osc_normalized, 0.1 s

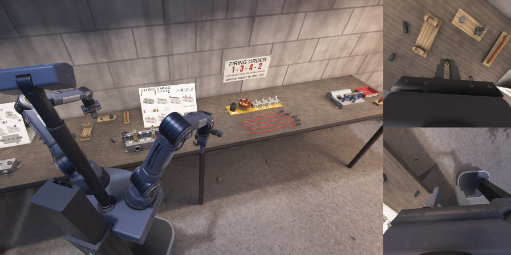R 382 -387 186, 0 0 -100, -100 -1 0, 40. L 486 425 161, 12 17 -98, 81 -59 -1, 12. Base. Camera -348 -550 1037, 70 22 -68, 28 -96 -2

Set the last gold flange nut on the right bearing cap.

[0.000, 0.000, 0.000, 0.000, 0.000, 0.000, 0.28, 0.002, -0.174, 0.020, -0.002, 0.003, 0.016, 1.00, 0.000, 0.000, 0.000]
